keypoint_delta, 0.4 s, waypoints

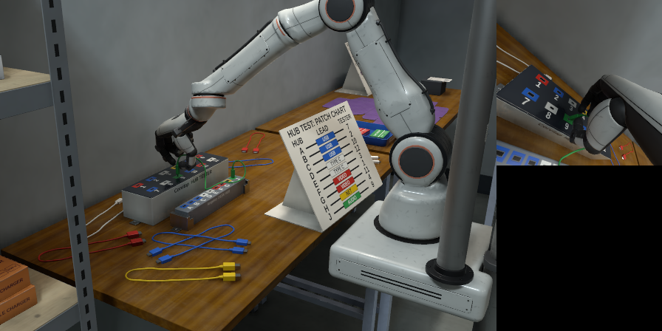R -197 567 1476, 7 97 25, -79 -9 61, 4, tips 24 48 154, 25 86 156, 9 62 107, -14 57 94, -30 55 84. Base. Camera 1560, 0 36 93, 100 -1 0

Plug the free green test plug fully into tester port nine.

R500500501497500501504501496t500504500i500496500m500501499r500500500l501500500 B500500500
